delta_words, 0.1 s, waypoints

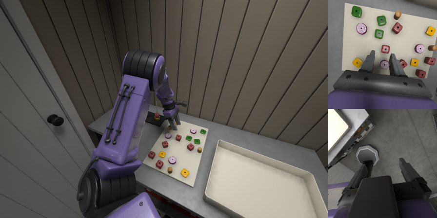R 497 264 -230, 0 100 0, 58 0 -82, 94. L 73 513 536, 33 93 -17, -47 0 -88, 42. Base. Head 55 36. Camera 620, 0 59 81, 100 0 0

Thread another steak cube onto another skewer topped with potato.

R up 1 L right 12 down 18 near 16 ccw 1 B500500500 E495498
